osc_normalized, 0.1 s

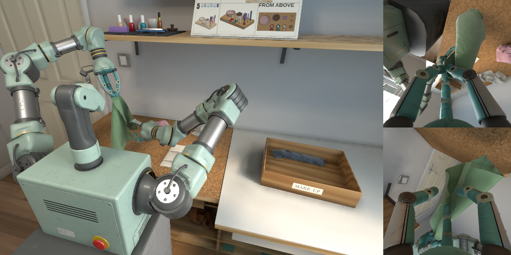R 451 104 189, 46 86 -21, -88 47 0, 40, tips 0 -28 147, 24 14 147, -24 14 147. L 416 173 363, -19 -36 -91, 61 68 -40, 0, tips 0 5 148, 5 -7 147, -7 -8 149. Base. Camera -332 -365 666, 85 22 -47, 25 -97 1

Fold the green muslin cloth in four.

[0.002, 0.006, -0.001, 0.000, 0.000, 0.000, 0.43, 0.000, 0.000, 0.000, 0.000, 0.000, 0.000, 0.000, 0.000, 0.000, 0.000, 0.000, 0.000, 0.000, 0.000, 0.000, 0.94, 0.000, 0.000, 0.000, 0.000, 0.000, 0.000, 0.000, 0.000, 0.000, 0.000, 0.000, 0.000]
